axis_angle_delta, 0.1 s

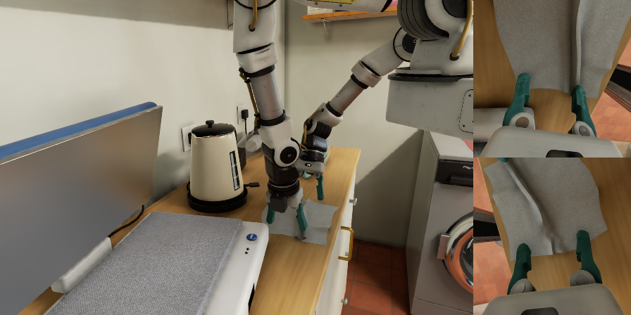R 381 203 31, -34 39 -85, 75 66 0, 72. L 270 322 30, 12 -14 -98, -75 -66 1, 65. Camera -292 627 409, 90 -30 -32, -33 -94 -5

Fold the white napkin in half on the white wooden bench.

right position: -0.1 0.0 2.0; rotation: -0.72 0.69 0.01 0.1; gripper: 4.0
left position: 0.0 -0.1 1.9; rotation: 0.74 -0.67 0.04 0.4; gripper: 4.1
